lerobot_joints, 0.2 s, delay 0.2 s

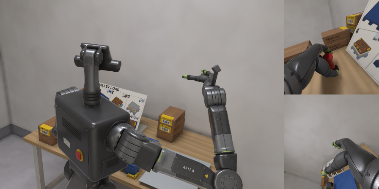R joints 61 52 -22 121 -96 49 -81, 432 -114 1392, 3 100 -3, 100 -3 -2, 96, tips 15 -12 123, 21 106 124, 4 106 125, -13 107 122, -28 104 102. L joints 6 32 13 65 -30 -61 113, 369 705 783, 33 39 -86, 32 -90 -29, 65, tips 15 -7 124, 21 -87 126, 4 -87 125, -9 -31 85, -18 -32 68. Torso joints 370. Base. Camera -536 -869 1832, 61 68 -41, 76 -65 5
{"right_j1.pos": 60.7, "right_j2.pos": 52.2, "right_j3.pos": -22.3, "right_j4.pos": 120.7, "right_j5.pos": -96.0, "right_j6.pos": 48.8, "right_j7.pos": -81.4, "right_grip.pos": 100, "right_thumb_x.pos": 14.9, "right_thumb_y.pos": -11.9, "right_thumb_z.pos": 123.1, "right_index_x.pos": 21.1, "right_index_y.pos": 105.6, "right_index_z.pos": 124.2, "right_middle_x.pos": 3.9, "right_middle_y.pos": 106.2, "right_middle_z.pos": 125.3, "right_ring_x.pos": -12.6, "right_ring_y.pos": 106.7, "right_ring_z.pos": 121.6, "right_little_x.pos": -28.1, "right_little_y.pos": 104.3, "right_little_z.pos": 102.2, "left_j1.pos": 6.0, "left_j2.pos": 32.5, "left_j3.pos": 12.6, "left_j4.pos": 64.6, "left_j5.pos": -29.6, "left_j6.pos": -60.7, "left_j7.pos": 112.8, "left_grip.pos": 68, "left_thumb_x.pos": 14.9, "left_thumb_y.pos": -6.8, "left_thumb_z.pos": 124.4, "left_index_x.pos": 20.8, "left_index_y.pos": -87.1, "left_index_z.pos": 125.7, "left_middle_x.pos": 4.0, "left_middle_y.pos": -86.7, "left_middle_z.pos": 125.2, "left_ring_x.pos": -8.9, "left_ring_y.pos": -30.9, "left_ring_z.pos": 85.0, "left_little_x.pos": -17.7, "left_little_y.pos": -32.4, "left_little_z.pos": 68.1, "t1.pos": 370.2, "forward.pos": 0.0, "left.pos": 0.0, "turn_left.pos": 0.0}

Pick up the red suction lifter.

{"right_j1.pos": 60.7, "right_j2.pos": 52.2, "right_j3.pos": -22.3, "right_j4.pos": 120.7, "right_j5.pos": -96.0, "right_j6.pos": 48.8, "right_j7.pos": -81.4, "right_grip.pos": 100, "right_thumb_x.pos": 14.9, "right_thumb_y.pos": -11.9, "right_thumb_z.pos": 123.1, "right_index_x.pos": 21.1, "right_index_y.pos": 105.6, "right_index_z.pos": 124.3, "right_middle_x.pos": 3.9, "right_middle_y.pos": 106.2, "right_middle_z.pos": 125.3, "right_ring_x.pos": -12.6, "right_ring_y.pos": 106.7, "right_ring_z.pos": 121.6, "right_little_x.pos": -28.2, "right_little_y.pos": 104.3, "right_little_z.pos": 102.2, "left_j1.pos": 6.3, "left_j2.pos": 32.5, "left_j3.pos": 12.5, "left_j4.pos": 64.3, "left_j5.pos": -29.6, "left_j6.pos": -60.6, "left_j7.pos": 112.8, "left_grip.pos": 50, "left_thumb_x.pos": 14.9, "left_thumb_y.pos": -22.3, "left_thumb_z.pos": 124.4, "left_index_x.pos": 21.3, "left_index_y.pos": -77.1, "left_index_z.pos": 126.2, "left_middle_x.pos": 3.5, "left_middle_y.pos": -77.7, "left_middle_z.pos": 126.2, "left_ring_x.pos": -9.0, "left_ring_y.pos": -30.0, "left_ring_z.pos": 85.2, "left_little_x.pos": -18.2, "left_little_y.pos": -32.7, "left_little_z.pos": 67.8, "t1.pos": 370.2, "forward.pos": 0.0, "left.pos": 0.0, "turn_left.pos": 0.0}
